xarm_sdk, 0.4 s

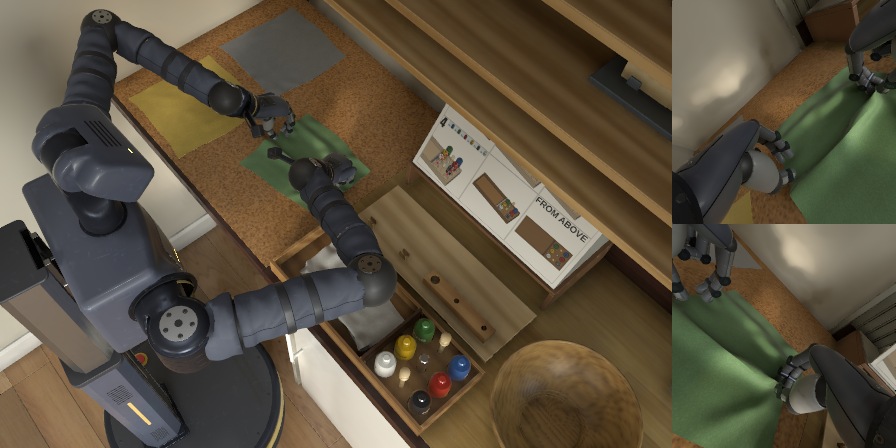R 541 46 16, 6 2 -100, 93 37 7, 0, tips 17 44 122, 24 57 125, 6 55 124, -10 43 56, -22 42 51. L 507 234 34, 6 0 -100, -100 -1 -6, 13, tips 15 -33 125, 24 -61 126, 6 -61 125, -10 -40 66, -21 -39 59. Base. Camera 67 -691 1332, 27 42 -87, 84 -55 0
right.set_servo_cartesian([540.6, 46.2, 15.5, 176.3, 0.0, 111.9])
right.set_gripper_position(0)
right.move_thumb(17.2, 44.3, 122.0)
right.move_index(23.9, 57.1, 124.9)
right.move_middle(6.2, 54.8, 123.8)
right.move_ring(-9.7, 43.0, 55.8)
right.move_little(-21.8, 41.5, 50.8)
left.set_servo_cartesian([507.0, 233.8, 33.8, -176.7, 0.1, -89.2])
left.set_gripper_position(113)
left.move_thumb(15.0, -33.0, 124.8)
left.move_index(23.7, -60.5, 125.7)
left.move_middle(6.4, -60.9, 125.4)
left.move_ring(-9.6, -39.9, 65.7)
left.move_little(-21.3, -39.1, 59.4)
base.move(0.0, 0.0, 0.0)

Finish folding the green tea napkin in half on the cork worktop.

right.set_servo_cartesian([541.6, 45.9, 15.4, 176.3, 0.0, 113.9])
right.move_thumb(17.6, 59.7, 115.0)
right.move_index(21.7, 48.2, 120.8)
right.move_middle(5.0, 46.7, 120.0)
right.move_ring(-9.8, 42.6, 55.9)
right.move_little(-21.1, 40.8, 51.4)
left.set_servo_cartesian([505.9, 234.4, 34.8, -177.3, -0.1, -86.8])
left.set_gripper_position(209)
left.move_thumb(14.9, -26.4, 124.8)
left.move_index(23.8, -67.3, 125.7)
left.move_middle(6.4, -67.6, 125.4)
left.move_ring(-10.4, -40.0, 65.4)
left.move_little(-20.9, -39.1, 59.1)
base.move(0.1, 0.0, 0.0)
